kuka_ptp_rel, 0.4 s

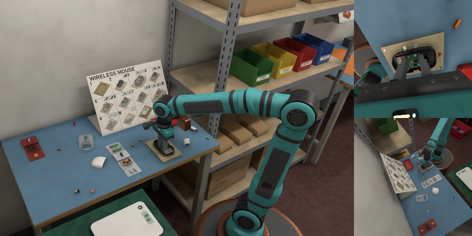R joints -4 -9 123 0 67 120, 531 30 835, 0 0 -100, 90 -44 0, 30. Camera -23 1036 1829, 36 -73 -58, -87 -49 8

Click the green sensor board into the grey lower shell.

PTP_REL {A1 1.31, A2 0.21, A3 -0.36, A4 0.01, A5 0.15, A6 -1.32}
